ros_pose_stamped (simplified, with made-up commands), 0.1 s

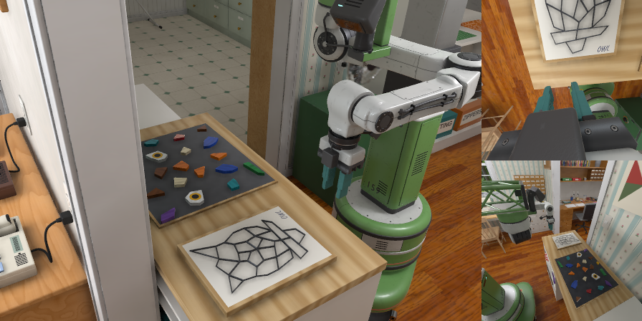R 601 328 187, 0 0 -100, 8 -100 0, 34. Base. Camera 1259 920 818, -46 -70 -55, -84 54 3
pose: {position: {x: 0.6005, y: 0.3277, z: 0.1870}, orientation: {x: 0.999, y: 0.040, z: 0.000, w: 0.001}}
gripper: {position: 0.0344}
base: {forward: 0.0000, left: 0.0000, turn_left: 0.000}

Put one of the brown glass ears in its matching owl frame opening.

pose: {position: {x: 0.6251, y: 0.2877, z: 0.1559}, orientation: {x: 0.999, y: 0.044, z: -0.001, w: 0.000}}
